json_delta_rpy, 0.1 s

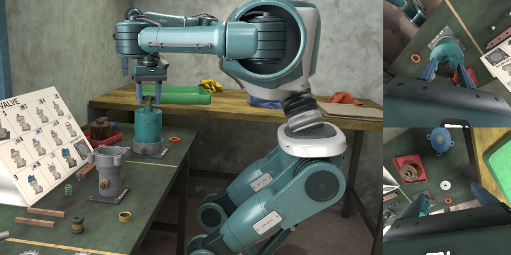R 533 -320 883, 0 0 -100, -16 -99 0, 110. L 404 -95 813, 0 0 -100, 82 57 0, 51. Base. Camera 77 1071 1057, 14 -95 -26, -99 -16 5

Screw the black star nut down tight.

{"left": {"rotation": {"roll": 0.0, "pitch": 0.2, "yaw": 5.9}}}
